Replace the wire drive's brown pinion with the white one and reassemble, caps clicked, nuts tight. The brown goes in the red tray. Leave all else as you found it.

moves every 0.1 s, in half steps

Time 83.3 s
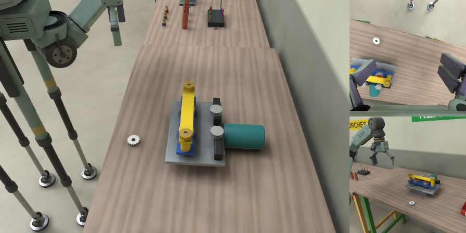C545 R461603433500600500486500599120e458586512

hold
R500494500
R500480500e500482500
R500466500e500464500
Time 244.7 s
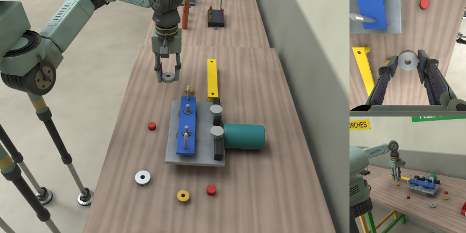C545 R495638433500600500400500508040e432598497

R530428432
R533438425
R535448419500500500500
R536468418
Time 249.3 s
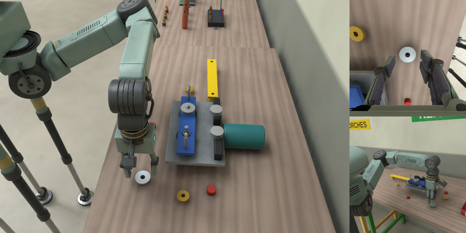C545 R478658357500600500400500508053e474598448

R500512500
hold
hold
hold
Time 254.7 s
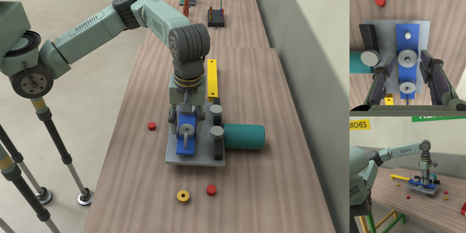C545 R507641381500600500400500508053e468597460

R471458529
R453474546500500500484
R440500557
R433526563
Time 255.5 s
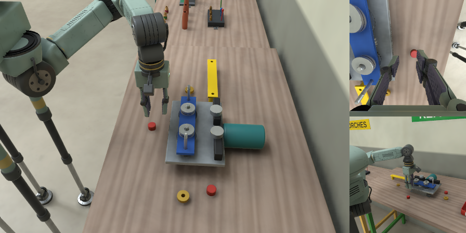C545 R485647402501600500400501508037e452602485

R476560521
R486550512
R495536507
R497522503
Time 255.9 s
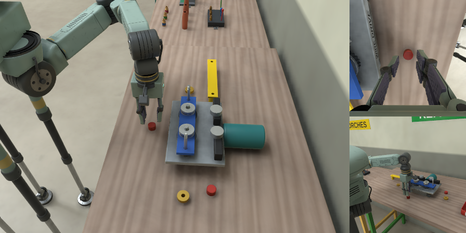C545 R481658405500600500400500508037e449608489

R499510502
R500504500
hold
hold
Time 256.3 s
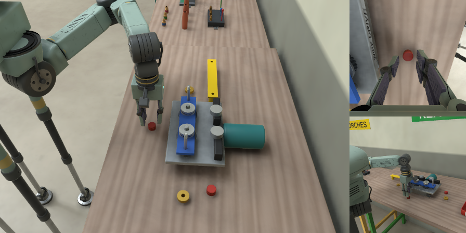C545 R481659405500600500400500508037e449608489

R500510500
R500520500
R501526498
R501526498
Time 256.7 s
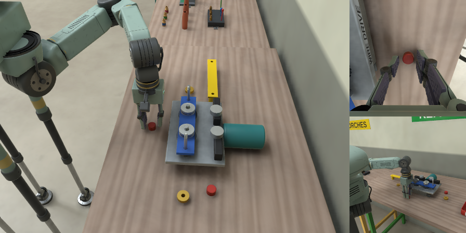C545 R481664405500600500400500508037e449610489

R500518500
R500508500500500500479
R500504500
R500504500
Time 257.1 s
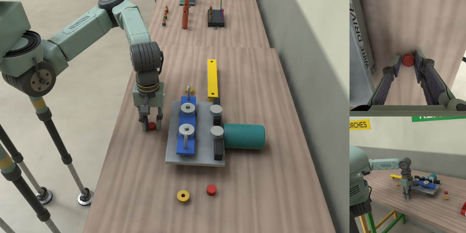C545 R481666405500600500400500508026e450611489

hold
hold
R500492500
R500482500
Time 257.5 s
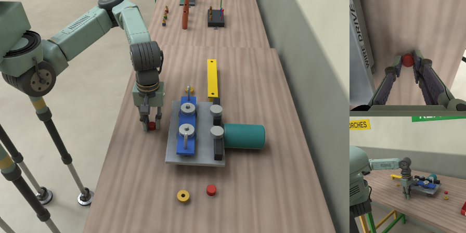C545 R481665405500600500400500508023e450611489

R500468500500500500490
R504454500
R512440498
R519428497
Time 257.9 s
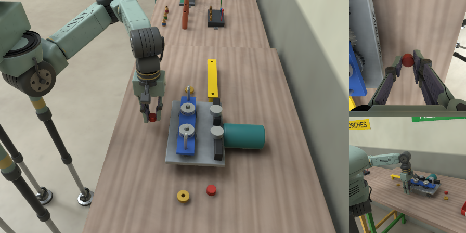C545 R483654405500600500400500508023e449606488

R534420497
R548420494
R560432492
R568444491
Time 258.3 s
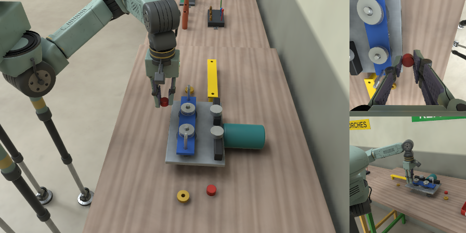C545 R494637404499600500400499508023e453599482

R568464491
R564480492
R555496492
R541510495
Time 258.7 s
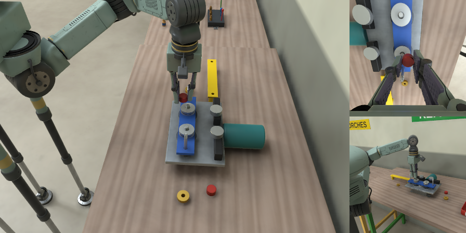C545 R507634402499600500400499508023e458597475

R525518497
R512516498
R504510500
R500504500
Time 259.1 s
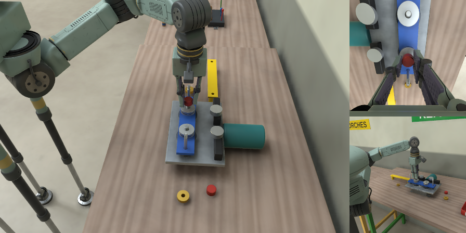C545 R509637402500600500400500508023e460598474

hold
hold
R500504500
R500508500
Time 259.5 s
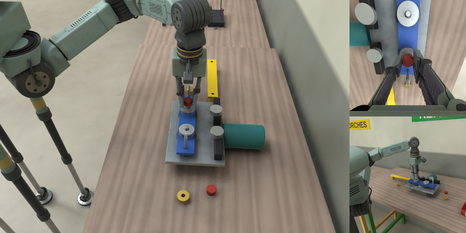C545 R509637402500600500400500508023e460598474

R500512500
R500512500
R500514500
R500514500
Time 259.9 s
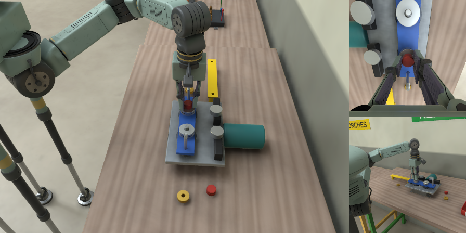C545 R509640402500600500400500508023e460600474

hold
R500506500
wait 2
R500512500
R500518500
R500524500
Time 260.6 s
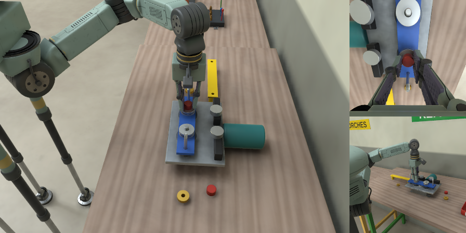C545 R509640402500600500400500508023e460600475

R500528500
R500530500
hold
hold
R500514500
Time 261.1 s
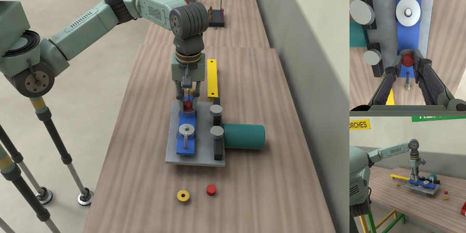C545 R509640402502600500400502508023e460600475

R500500500
R500496500
hold
hold
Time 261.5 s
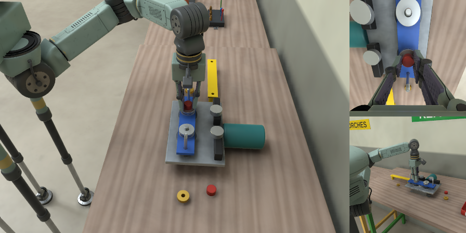C545 R509640402501600500400501508023e460600475

R500498500501500503510
R500500500501500503514
hold
hold
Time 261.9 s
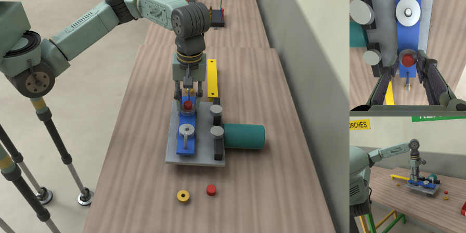C545 R509640402500600500400500508037e460600474

R500500500500500500500
R500498500
R500490500
R501480498
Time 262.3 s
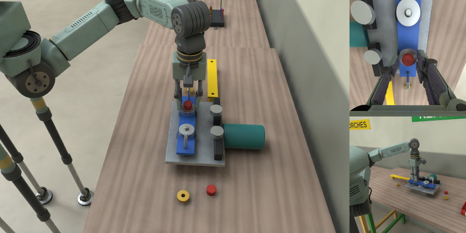C545 R509639402500600500400500508037e460600474

R502468490
R505462478
R509462456
R515464437
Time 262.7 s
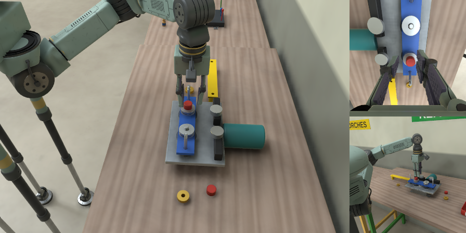C545 R511631395500600500400500508037e462595469

R519468421
R521474411
R524484404
R524494404
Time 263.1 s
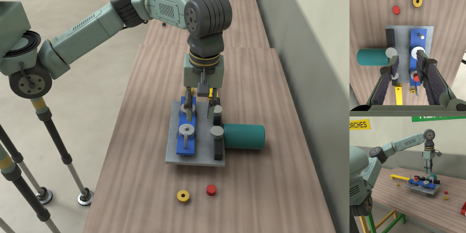C545 R516626375499600500400499508037e470591450

R524508404
R524522406
R523542412
R521560424
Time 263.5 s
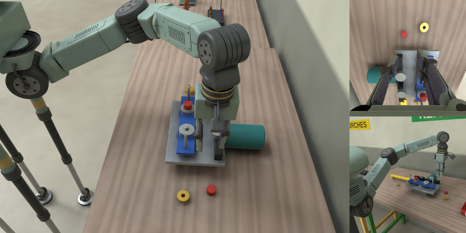C545 R521632355499600501400499508037e475593431

R515576443
R509584463
R506584481
R503576493
